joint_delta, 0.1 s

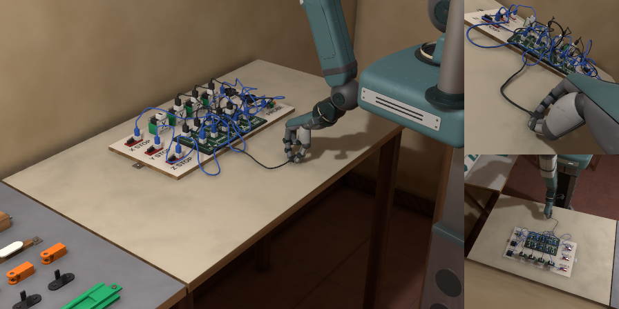R joints -9 69 133 -61 15, 406 81 14, 2 16 -99, 100 -5 2, 5, tips 17 33 123, 16 61 124, 7 45 63. Torso joints 836. Base. Camera -654 1175 867, 67 -56 -49, -64 -76 -1

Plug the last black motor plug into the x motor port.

R499484506520476495t499507498i501492498m500500500 B500500500
